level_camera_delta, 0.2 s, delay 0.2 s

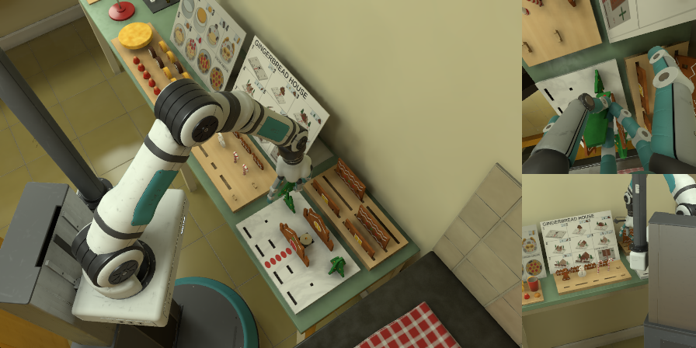R 33 1222 674, 4 100 -2, 79 -5 -61, 2, tips 0 -8 145, 89 -29 145, 4 6 146, -8 8 148, -89 -29 145. Base. Camera 1370, -5 86 50, 100 6 0

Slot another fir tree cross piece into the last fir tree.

R499500501495495493498t498510494i501500500m491492492r510492493l499500500 B500500500
